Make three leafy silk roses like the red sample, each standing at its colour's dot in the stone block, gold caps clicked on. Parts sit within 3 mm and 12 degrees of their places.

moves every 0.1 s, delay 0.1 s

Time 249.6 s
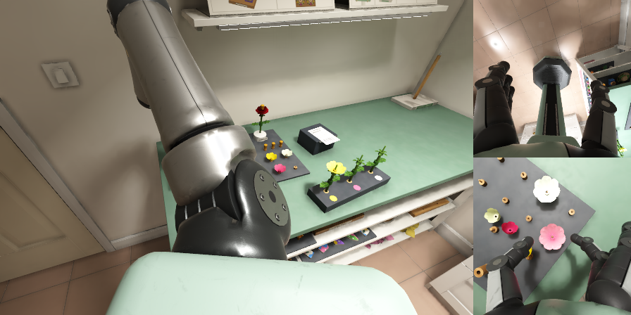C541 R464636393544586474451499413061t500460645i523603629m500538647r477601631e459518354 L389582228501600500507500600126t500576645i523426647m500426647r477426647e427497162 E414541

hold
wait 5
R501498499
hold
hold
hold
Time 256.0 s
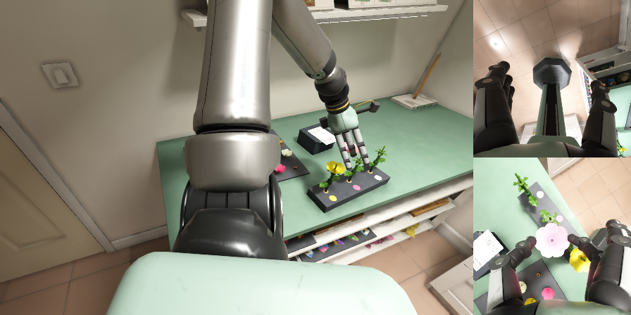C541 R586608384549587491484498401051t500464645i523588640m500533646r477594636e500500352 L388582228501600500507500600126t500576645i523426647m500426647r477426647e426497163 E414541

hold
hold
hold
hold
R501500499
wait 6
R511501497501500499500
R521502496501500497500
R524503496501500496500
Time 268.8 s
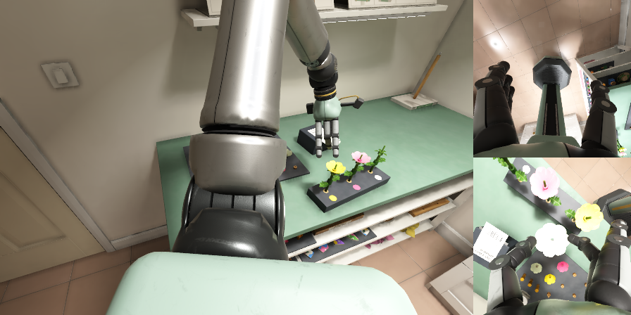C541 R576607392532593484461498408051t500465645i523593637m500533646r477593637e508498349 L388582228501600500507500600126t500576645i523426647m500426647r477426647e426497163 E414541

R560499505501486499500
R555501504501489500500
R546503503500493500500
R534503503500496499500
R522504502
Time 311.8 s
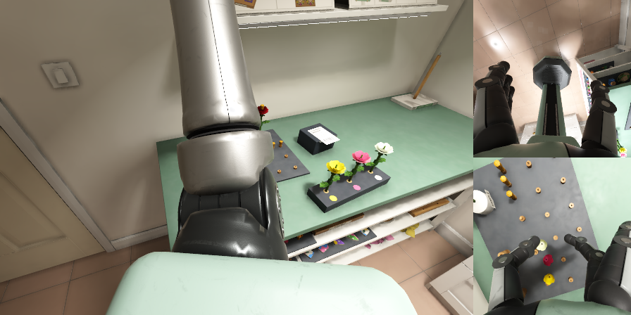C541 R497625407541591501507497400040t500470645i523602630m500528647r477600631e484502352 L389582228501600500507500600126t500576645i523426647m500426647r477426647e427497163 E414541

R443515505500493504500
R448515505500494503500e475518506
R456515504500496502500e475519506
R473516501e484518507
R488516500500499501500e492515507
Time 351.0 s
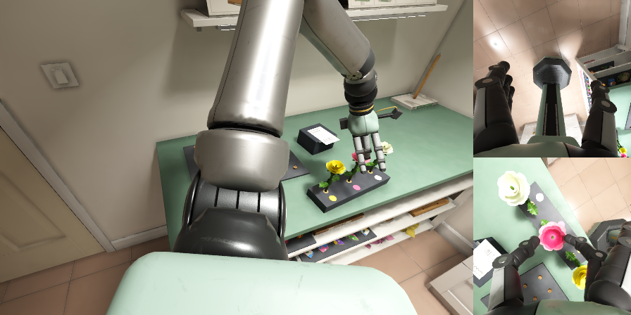C541 R597611383536593492484498401040t500470645i523602629m500528646r477598633e513503353 L388582228501600500507500600126t500576645i523426647m500426647r477426647e426498163 E414541

R481480522501499501500t500505500m500495500
R469489534500497503500t500505500
R464498541500497503500t500505500m500495500
R463507543500497503500t500502500m500499500
R464513542500496504500t500503499i500498502m500495499r500503497
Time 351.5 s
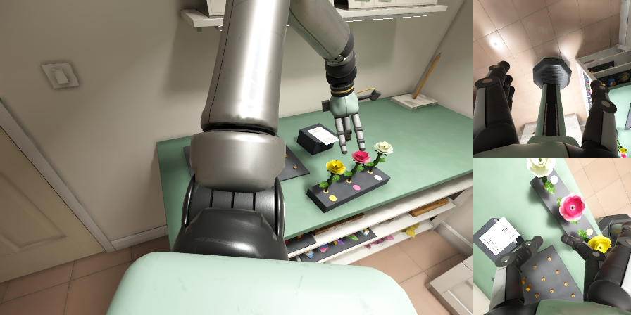C541 R583605399533594494487498401028t500476645i523602629m500522646r477598633e507501352 L388582228501600500507500600126t500576645i523426647m500426647r477426647e426497163 E414541

R465518539500496505500t500501500i500501500m500499500r500505496
R466522538501495505500t500501500m500498500
R466525538501495504500t500504499i500498502m500495498r500502498
R466527538500496504500t500499500i500500499m500501500r500503497
R467527538500496504500t500502499i500499500m500496499r500501499
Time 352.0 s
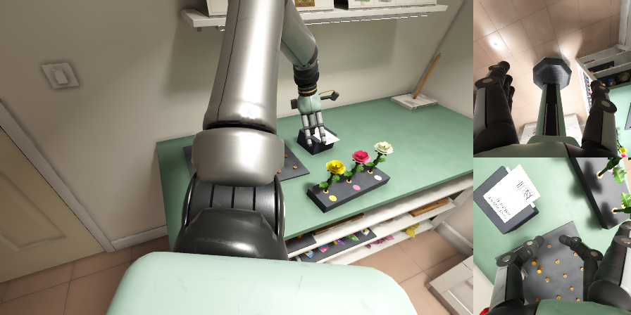C541 R563616420526596496495497400021t500479644i523601631m500518645r477599632e506509359 L388582228501600500507500600126t500576645i523426647m500426647r477426647e426497163 E414541

R466528538500496504500t500500501i500502498m500502502r500504496
R470526534500497503500t500501500i500503497m500498500r500503497
R474524529501498502500t500503500i500501499m500496499r500500499
R483521519501499501500t500500501i500503498m500501500r500504496
R492519509i500503498r500507494
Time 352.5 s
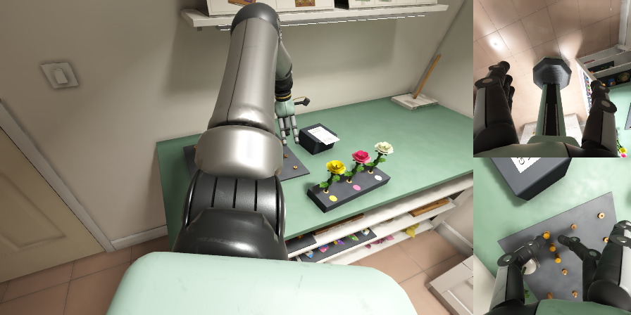C541 R547631438521598497500496400018t500480644i523598634m500516645r477597634e507526367 L388582228501600500507500600126t500576645i523426647m500426647r477426647e426497162 E414541

R498513502i500504496
R500505499i500503497r500504496
Ri500504497
R501499499i500503498
Ri500503497
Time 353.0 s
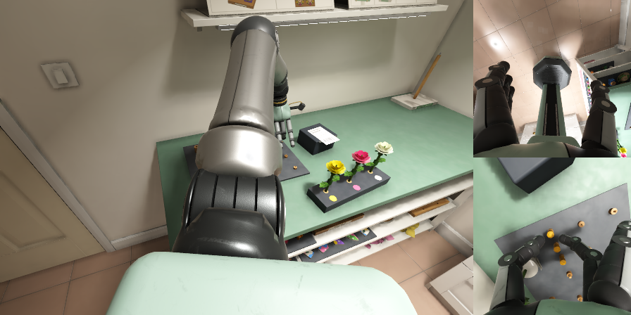C541 R546636440521598497501497400022t500479645i523601631m500519646r477602630e507531369 L388582228501600500507500600126t500576645i523426647m500426647r477426647e426497162 E414541

Ri500501499
Ri500502498
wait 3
R500504500
R499509500
R499514500500499501500
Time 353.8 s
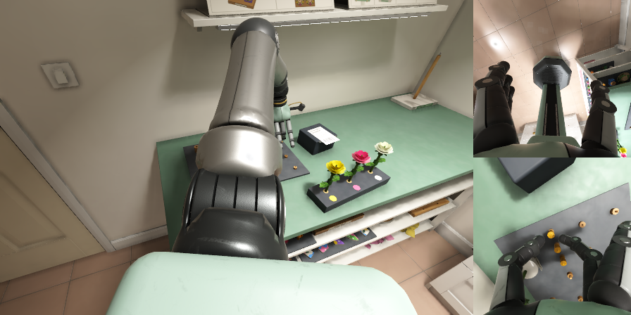C541 R546637440521598497501496400023t500479645i523601631m500519646r477602629e507532370 L388582228501600500507500600126t500576645i523426647m500426647r477426647e426497163 E414541

R499515501
R500515499
R501512499
R501507499
R501504499t500503499i500502498m500499500
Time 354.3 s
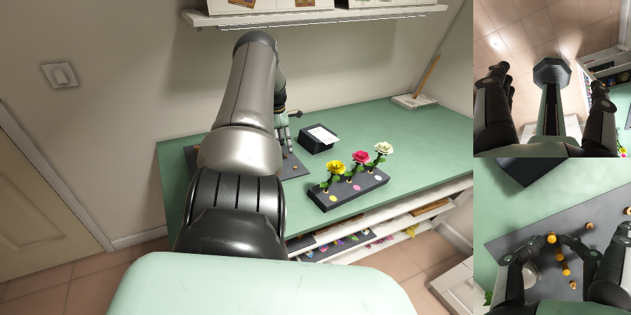C541 R545645440520598497502496400023t500479645i523601631m500519646r477602629e508537371 L388582228501600500507500600126t500576645i523426647m500426647r477426647e426497162 E414541

Rt500506499m500496500
Rt500506500
Rt500505500m500496500
Rt500505500m500496500
Rt500505500m500496500
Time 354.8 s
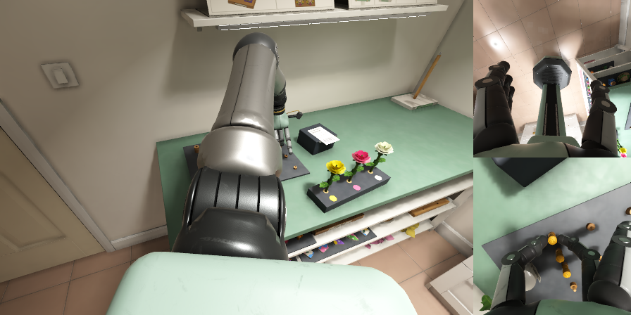C541 R545646441520598497501497400013t500484645i523600631m500515646r477602629e508538371 L388582228501600500507500600126t500576645i523426647m500426647r477426647e426497162 E414541

Rt500502499i500502498m500497499r500500501
Rt500505497i500499500m500492496r500497503
Ri500495504m500490496r500494505
Rt500507497i500494505m500490496r500494505
Ri500495504r500494505
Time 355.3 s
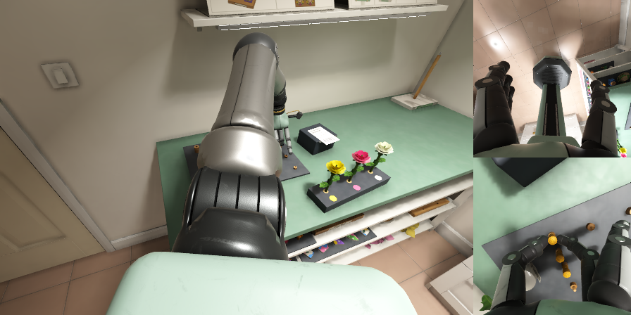C541 R545646441520598497501497400011t500486644i523595636m500514646r477599633e508538371 L388582228501600500507500600126t500576645i523426647m500426647r477426647e426497162 E414541

Rt500506498i500497502r500494505
Ri500497502r500493505
R500498499r500493505
R500494499i500497502r500495504
R501489498r500495503
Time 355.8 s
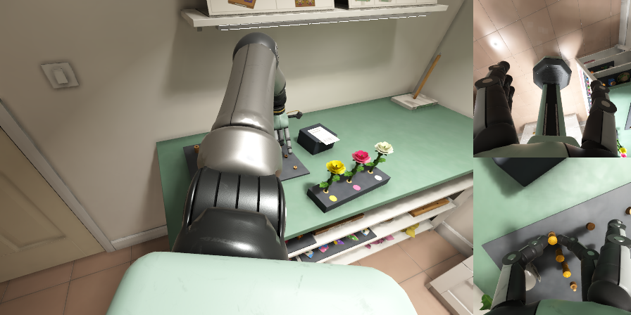C541 R545645441520598497501497400010t500486644i523590639m500514646r477590640e508538371 L388582228501600500507500600126t500576645i523426647m500426647r477426647e426497162 E414541

R502481497500501500500r500499501
R503474493500503500500
R508467479500507500500
R514464464500512500500
R518464454500517500500e500456480
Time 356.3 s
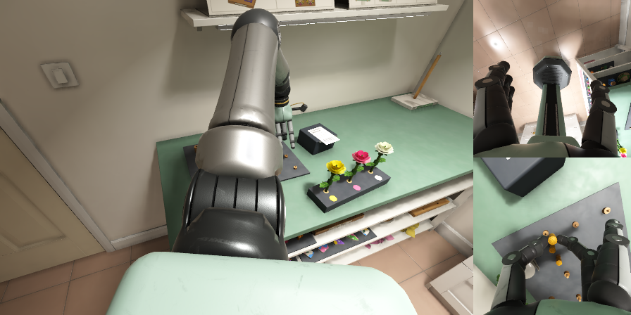C541 R547633434521598496494497400010t500486644i523587641m500514646r477586642e507528368 L388582228501600499507501600126t500576645i523426647m500426647r477426647e426497162 E414541

R520467450500520501500e503460478
R520468448500523501500
R520468448499525501500
R521468448499525500500
R521468448499524500500
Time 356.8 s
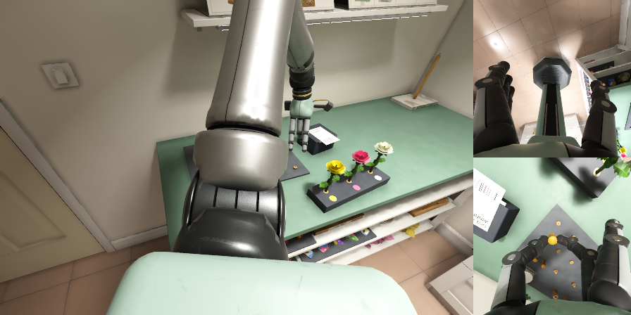C541 R557615408517598489455497411010t500486644i523587641m500514646r477587641e510505355 L388582228501600500507500600126t500576645i523426647m500426647r477426647e426497163 E414541

R521468447499523501500
R520472448499521501500
R520483450499517500500e499483480
R517497457500511500500e490494494
R512507469500506500500e490502504
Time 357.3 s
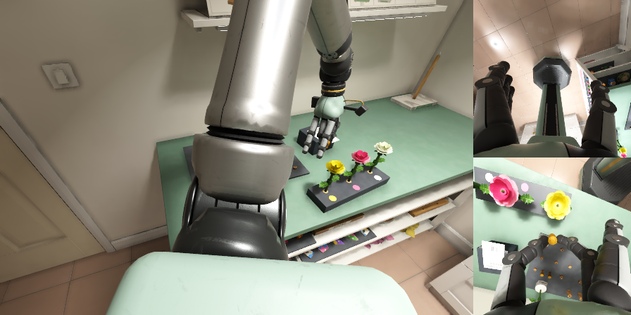C541 R567603381512598483426497433010t500486644i523587641m500514646r477587641e513490340 L388582228501600500507500600126t500576645i523426647m500426647r477426647e426498163 E414541

R507511482e493506509
R504509491e495506510
R503504496499500500500e495505507
Re497502503
hold
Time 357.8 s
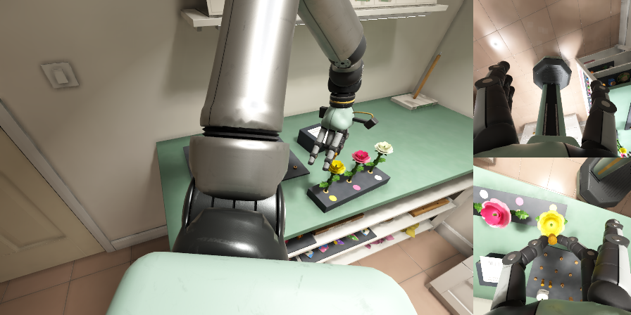C541 R570606374511598482424497435010t500486644i523587641m500514646r477587641e509492342 L388582228501600500507500600126t500576645i523426647m500426647r477426647e426497163 E414541

hold
hold
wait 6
R504501496500500501500
R507504493500500502500
R508505492499500502500
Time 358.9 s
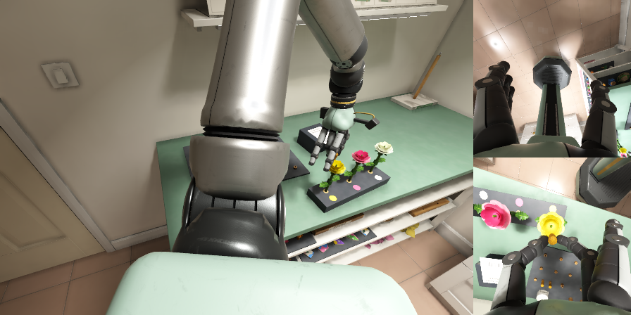C541 R571607373510598482424496435010t500486644i523587641m500514646r477587641e509492343 L388582228501600500507500600126t500576645i523426647m500426647r477426647e426497163 E414541

R507504492499500502500
R505502495
R503501497
hold
hold
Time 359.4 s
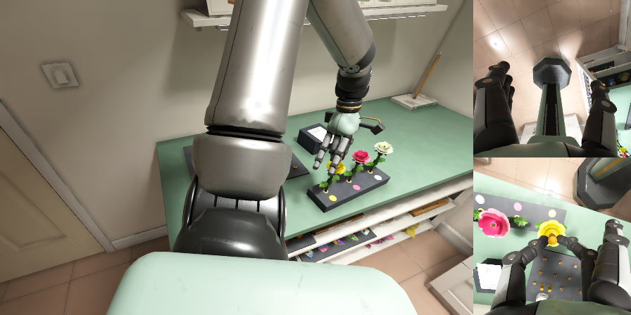C541 R573609371508598481424494435010t500486644i523587641m500514646r477587641e513493343 L388582228501600500507500600126t500576645i523426647m500426647r477426647e426497163 E414541

hold
R501500499
R501502499
R500503499
R500504499
R501504499
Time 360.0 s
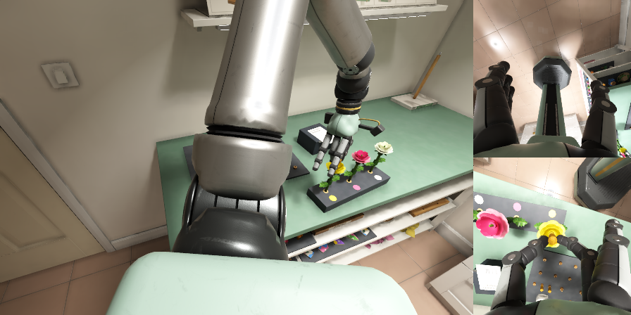C541 R573610371508598481424494435010t500486644i523587641m500514646r477587641e513494343 L388582228501600500507500600126t500576645i523426647m500426647r477426647e426497163 E414541

hold
hold
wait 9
Rt500503499m500495498
Rt500501500m500499500r500501500
Rt500499500m500501500
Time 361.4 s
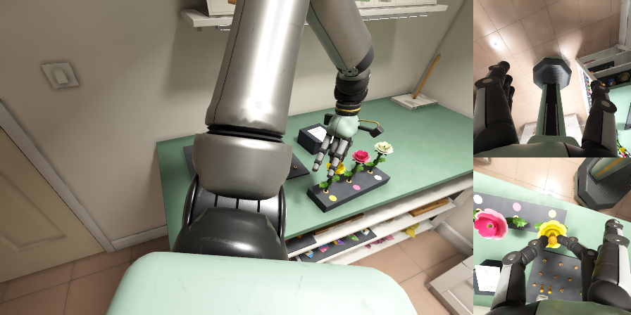C541 R573611371508598481424494435011t500486644i523587641m500514646r477587641e513494344 L388582228501600500507500600126t500576645i523426647m500426647r477426647e426497163 E414541

hold
Rt500498500m500501500r500500501
Rt500498500m500501500
Rt500498500m500501500
Rt500498500m500501500
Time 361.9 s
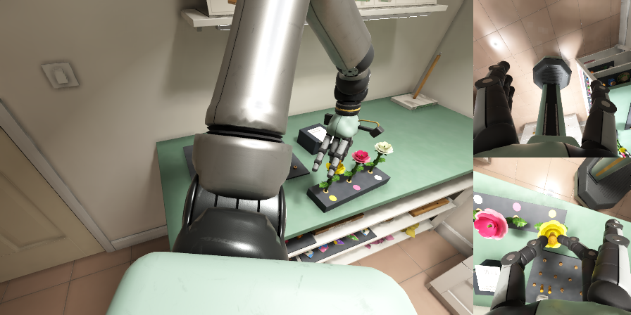C541 R573611371508598481424494435014t500484644i523587641m500516646r477587641e513494344 L388582228501600500507500600126t500576645i523426647m500426647r477426647e426497163 E414541

R501498499m500502500
R501496499r500501499
R501494499i500501499m500501500r500502499
R500493499t500501501i500515488m500497501r500517487
R500493499t500501500i500515489m500497500
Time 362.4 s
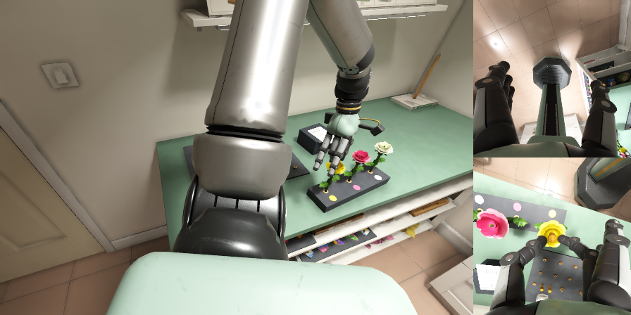C541 R573609371508598481424494435017t500483644i523588640m500517646r477585642e513494343 L388582228501600500507500600126t500576645i523426647m500426647r477426647e426497163 E414541

R500494498t500506498i500508494m500491497r500512491
R501496499t500501500i500505496m500499500r500507494
Rt500504499i500501499m500495499r500503497
Rt500499501i500502498m500503502r500503497
Rt500500501m500501501r500502498
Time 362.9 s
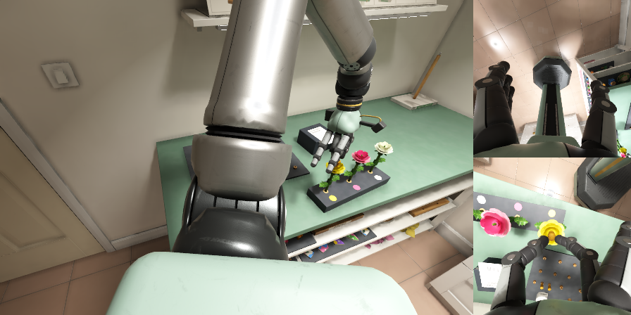C541 R573607371508598481424494435008t500486644i523601631m500511645r477600631e512493342 L388582228501600500507500600126t500576645i523426647m500426647r477426647e426497163 E414541

Rt500502501m500499501
Rt500502499i500500501m500495498r500502498
Rt500501500i500501500m500499500r500503497
Rt500502499m500498499
R501502499t500506498i500498501m500492497r500501499
R501504499t500499500i500501499m500501500r500503497
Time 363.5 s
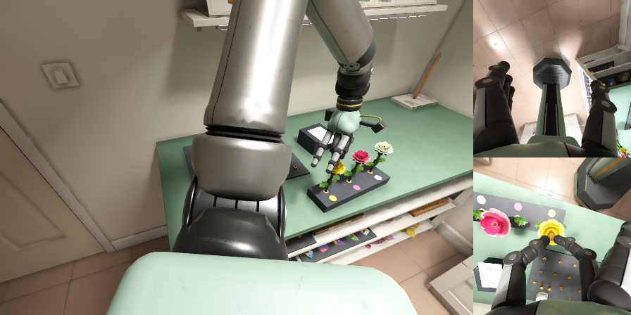C541 R573607371508598481424494435005t500487644i523602630m500510646r477599632e512493342 L388582228501600500507500600126t500576645i523426647m500426647r477426647e426497163 E414541

R501505498t500503499i500499501m500496499r500502498
R501506499i500497503m500497499r500501499
R500507499i500494505r500500499
R500509499i500494505m500495498r500499500
R500511499
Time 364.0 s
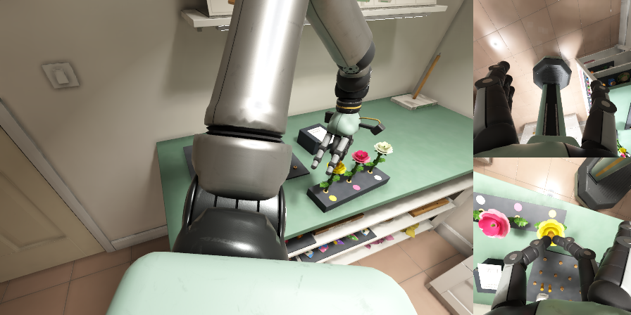C541 R573609371509598481424494435000t500490643i523599632m500508645r477597634e513493344 L388582229501600500507500600126t500576645i523426647m500426647r477426647e426498163 E414541

R501500500i500496503m500495499
R500500499
Rr500504497
Rt500502500i500498501
hold
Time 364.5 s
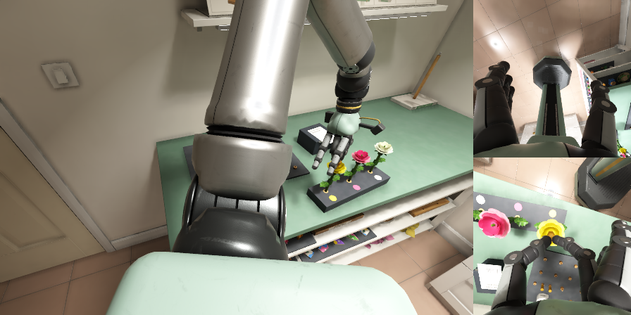C541 R573609371508598481424494435000t500490643i523594636m500508645r477593637e513493343 L388582229501600500507500600126t500576645i523426647m500426647r477426647e426497163 E414541

hold
hold
R500500499
R499497499
R497491501
R495486503t500502499i500499501m500495498r500501499
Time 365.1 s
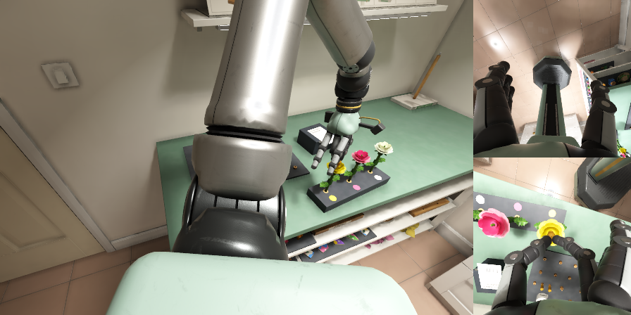C541 R573608371508598481424494435000t500490644i523592637m500508645r477595635e513493343 L388582228501600500507500600126t500576645i523426647m500426647r477426647e426497163 E414541

R497489502t500498502i500510493m500504502r500507494
Rr500508493
Rt500498501i500508493
hold
Ri500503497
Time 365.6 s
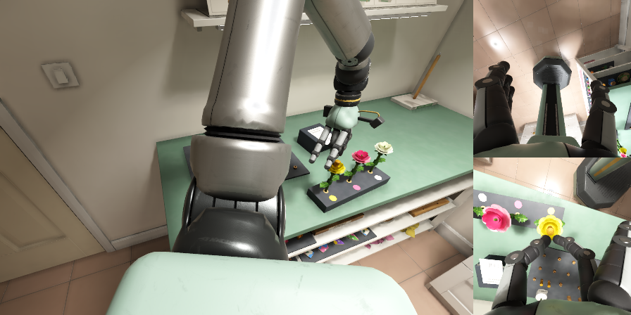C541 R571605372508598481424494435003t500489645i523600631m500509647r477600631e511491341 L388582228501600500507500600126t500576645i523426647m500426647r477426647e426497163 E414541

hold
Ri500504496
R502500498i500504496
R505506497
R506509496
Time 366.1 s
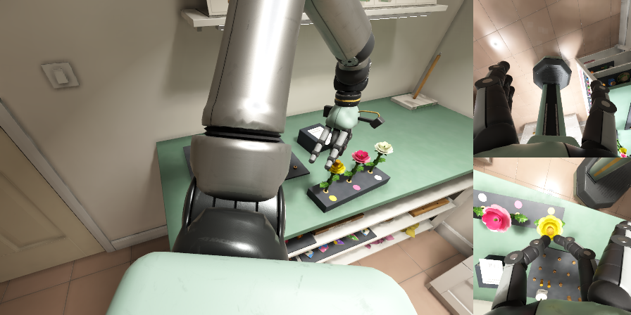C541 R571605372508598481424494435004t500488645i523599632m500510647r477601631e511491341 L388582228501600500507500600126t500576645i523426647m500426647r477426647e426497163 E414541

R502500499
R497490502
R497490502
hold
hold
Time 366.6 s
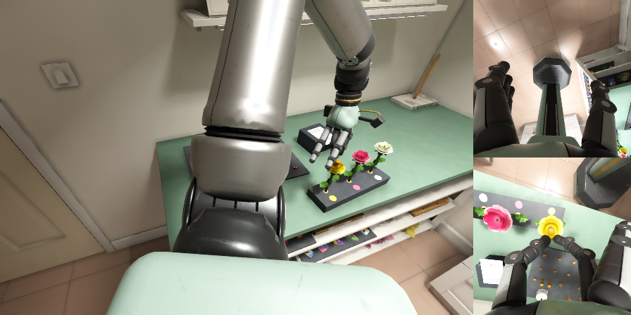C541 R571604372508598481424494435004t500488645i523599632m500510647r477601631e511491341 L388582228501600500507500600126t500576645i523426647m500426647r477426647e426497163 E414541

hold
R501499499
hold
hold
hold
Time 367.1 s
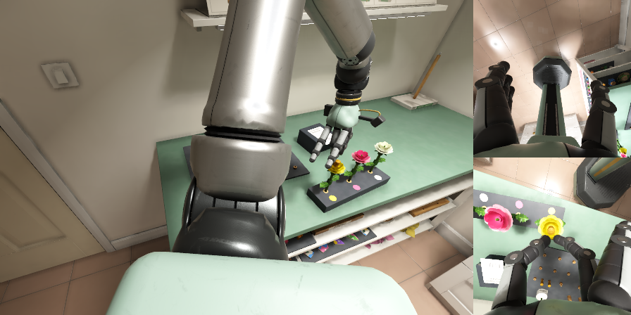C541 R571604372508598481424494435004t500488645i523599632m500510647r477601631e511491341 L388582228501600500507500600126t500576645i523426647m500426647r477426647e426497163 E414541

hold
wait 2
R495503508500496500500t500497500m500504500
R489506520499491499500t500493500m500507500
R483511532498483497500t500491500m500509500
R478516540497474496500
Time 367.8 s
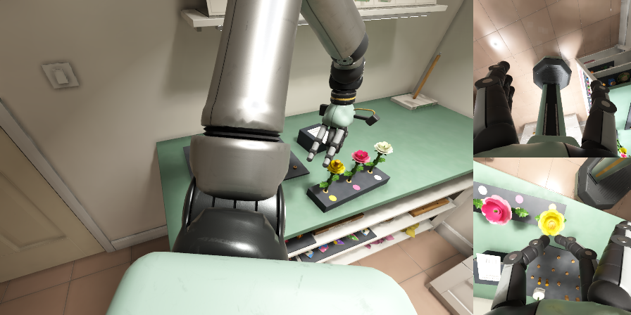C541 R569605377510598481428494431009t500486645i523599632m500513647r477601631e509493344 L388582228501600500507500600126t500576645i523426647m500426647r477426647e426497163 E414541

R477517541497469495500
R478516540498466494500
R479514536499465494500
R480514534500464494500
R481514533501465493500
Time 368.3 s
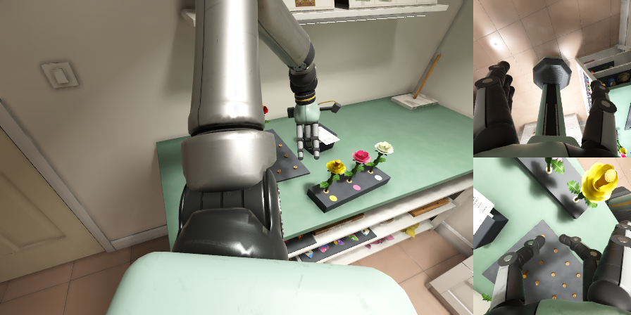C541 R558614398529595487477494403022t500479645i523599632m500519647r477601631e492503354 L388582228501600499507500600126t500576645i523426647m500426647r477426647e426497163 E414541

R481514533502465493500
R481514533503465494500
R481514534503465494500
R479516538504465495500
R477517541505466495500
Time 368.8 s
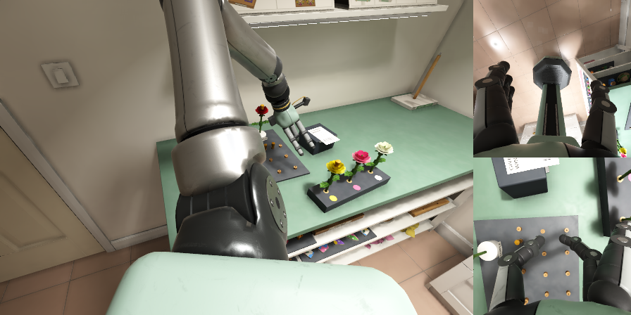C541 R548623417540591513540495409023t500479645i523599632m500519647r477601631e478512358 L388582228501600500507500600126t500576645i523426647m500426647r477426647e427497163 E414541

R479518539504472496500
R482518533503479497500e498521511
R489519521503488499500e501518510
R496516509502495500500e503513507
R499509502
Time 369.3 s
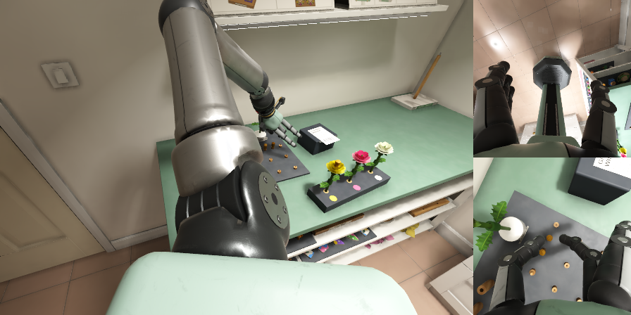C541 R538633436535587536576496436023t500479645i523599632m500519647r477601631e476522363 L389582228501600500507500600126t500576645i523426647m500426647r477426647e427497162 E414541

R500503499
R500500499
hold
hold
R501499499
hold
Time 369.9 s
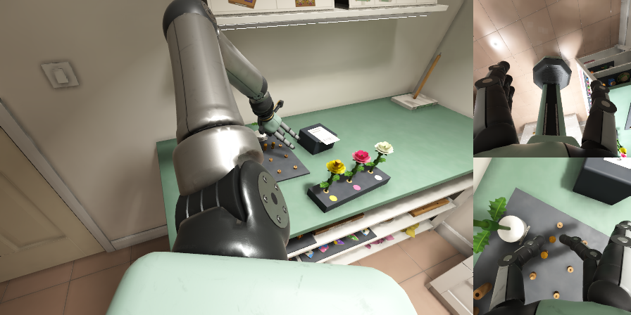C541 R537636437534586537577496436023t500479645i523599632m500519647r477601631e476523364 L388582228501600500507500600126t500576645i523426647m500426647r477426647e427497163 E414541

hold
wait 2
R501504499
R501509498
R501513498500500501500
R501515499
